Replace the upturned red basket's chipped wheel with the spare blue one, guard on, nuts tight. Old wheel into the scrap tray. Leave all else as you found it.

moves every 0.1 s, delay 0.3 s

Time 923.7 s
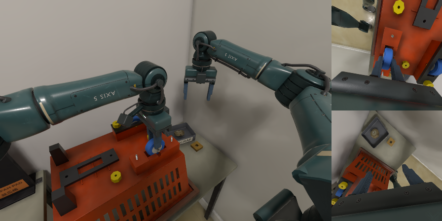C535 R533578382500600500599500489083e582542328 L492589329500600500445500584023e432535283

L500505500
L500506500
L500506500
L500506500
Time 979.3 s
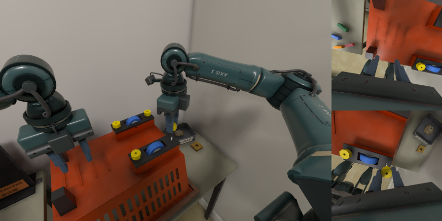C535 R506581339500600500544500590027e578544330 L447579305500600500583500555042e389535259

R500511500
hold
R500502500
hold
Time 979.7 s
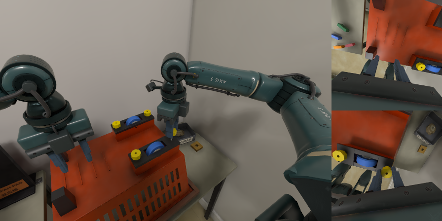C535 R506586339500600500544500590027e578546329 L447579305500600500583500555042e389535259

hold
R500501500
R500503500500499501500
R500504500500496501500
R500504500500494500500
R500505500500493500500
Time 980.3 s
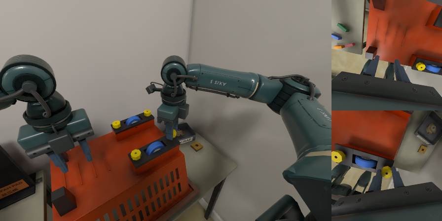C535 R506587339500600500544500590027e579547329 L447579305500600500583500555042e389535259

R500506500500492500500
R500506500500492500500
R500504500500493500500
R500503500500495500500
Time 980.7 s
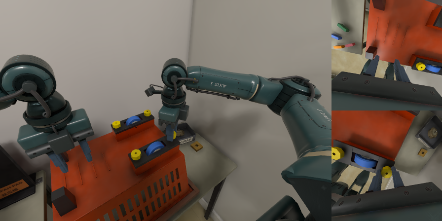C535 R506589339500600500536500593027e579548329 L447579305500600500583500555042e389535259

R500500500500501500500
hold
hold
hold
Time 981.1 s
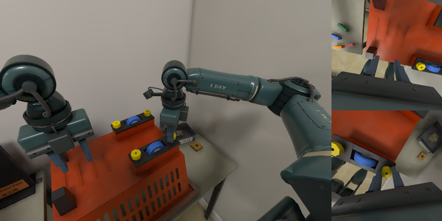C535 R505590339500600500528500596027e579548329 L447579305500600500583500555042e388535259

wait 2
R500500500499522500500
R500500500499544500500
R500500500499554500500
R501500500499555499500
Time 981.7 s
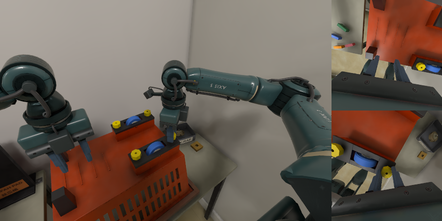C535 R505590339500600500530500595027e579548329 L447579305500600500583500555042e389535259

R501500500499555499500
R501500501500554500500
R501500501500554500500e500496500
R501500501500555500500
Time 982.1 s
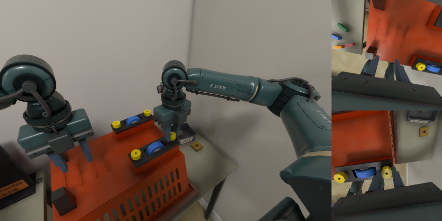C535 R505590339500600500584500554027e579549329 L447579305500600500583500555042e389535259

R501500501500555500500
R501500501499555499500
R501500501499554499500
R501500501500554500500
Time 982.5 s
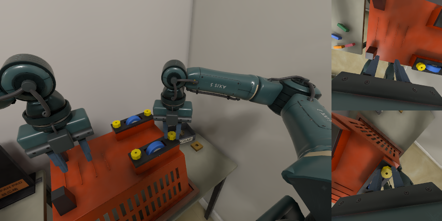C535 R505590339500600501598500480027e579547329 L447579305500600500583500555042e389535259

R501500501500554499500
R501500500500555499500
R501500500500555499500
R501500500500555499500e501496500
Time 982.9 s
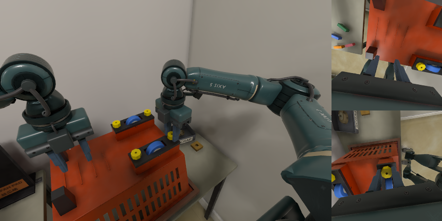C535 R505590339500600500564500423027e579548329 L447579305500600500583500555042e389535259

R501500500500554499500
R501500500500554499500
R501500500500554499500
R501500500499555499500
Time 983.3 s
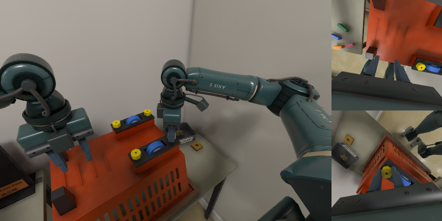C535 R505590339500600500491500400027e579548329 L447579305500600500583500555042e389535259

R501500500499555499500
R501500500499555499500
R501500500500554499500
R501500500500554499500e501496500
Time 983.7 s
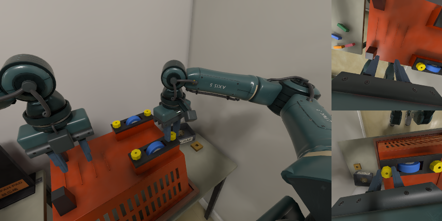C535 R505590339500600500418500443027e579548329 L447579305500600500583500555042e389535259

R501500500500554499500
R501500500499555499500
R501500500499555499500
R501500500499554499500
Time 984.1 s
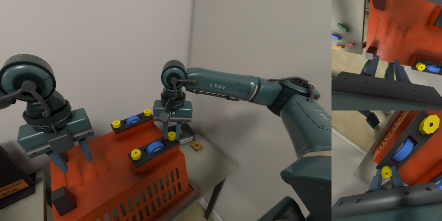C535 R505590339500600500401500517027e579548329 L447579305500600500583500555042e389535259

R501500500500554499500
R501500500500551499510
R501500500499533499500
hold
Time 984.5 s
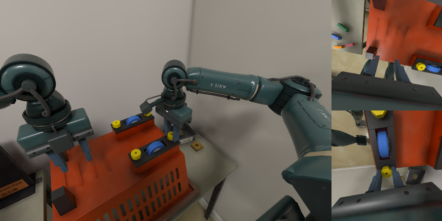C535 R505590339499600500442500582027e579547329 L447579305500600500583500555042e389535259

R499500500500502500500
R499500500500496500500
R500500500500477500500
R500500500500457500500
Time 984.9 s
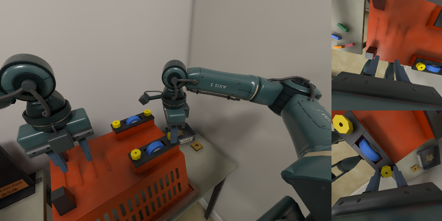C535 R506590339500600499487501599037e579548329 L447579305500600500583500555042e389535259

R500500500500446500500e501498500
R500500500500444501500
R500500500500444501500
R500500500500444500500
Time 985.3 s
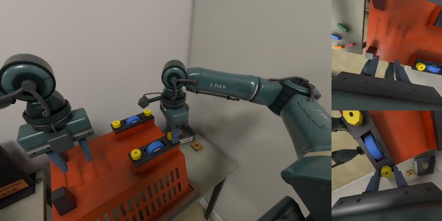C535 R506590339500600499458500591037e579548329 L447579305500600500583500555042e389535259

R500500500501444500500
R500500500500444501500
R500500500500444501500e500497500
R500500500500443500500
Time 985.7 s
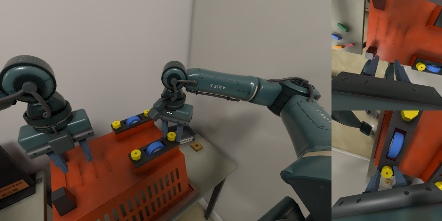C535 R506591339500600499409500542037e579548329 L447579305500600500583500555042e388535259

R500500500500443500500
R500500500500443500500
R500500500500443501500
R500500500500444501500
